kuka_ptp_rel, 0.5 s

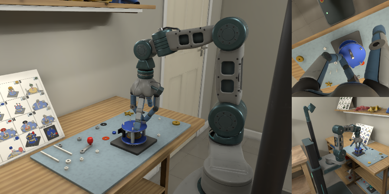R joints 67 -78 -2 114 0 68 -13, 424 -99 114, 0 0 -100, 92 40 0, 0, tips 0 -8 157, 117 0 144, 0 9 157, -117 0 144. Torso joints 522. Base. Camera -105 641 507, 55 -77 -32, -81 -58 2

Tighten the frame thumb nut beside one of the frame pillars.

PTP_REL {A1 -4.65, A2 5.85, A3 -2.79, A4 2.95, A5 -0.72, A6 -0.15, A7 63.34}
SET_index({index_x -9.7, index_y 0.0, index_z 6.3})
SET_ring({ring_x 9.9, ring_y 0.0, ring_z 6.5})
